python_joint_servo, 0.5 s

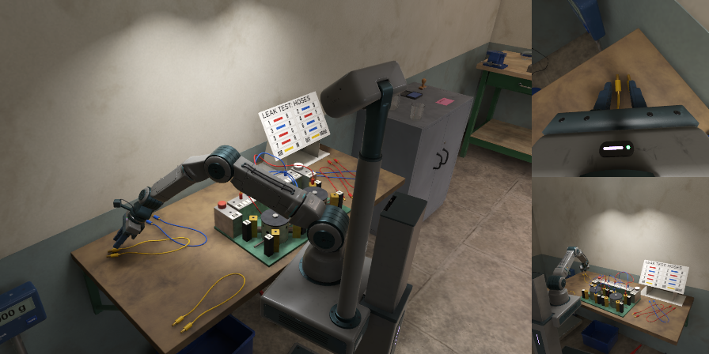R joints -11 61 1 70 56 25 97, 787 231 64, 45 46 -77, 73 -68 2, 31. Torso joints 583. Base. Camera -320 988 1094, 45 -73 -52, -85 -53 1
arm.servo_j([-0.192, 1.063, 0.017, 1.222, 0.983, 0.437, 1.686])
arm.gripper.move(0.031)
torso.move(0.583)
base.move(0.000, 0.000, 0.000)

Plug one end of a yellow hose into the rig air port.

arm.servo_j([-0.192, 1.141, 0.057, 1.188, 1.006, 0.383, 1.642])
arm.gripper.move(0.029)
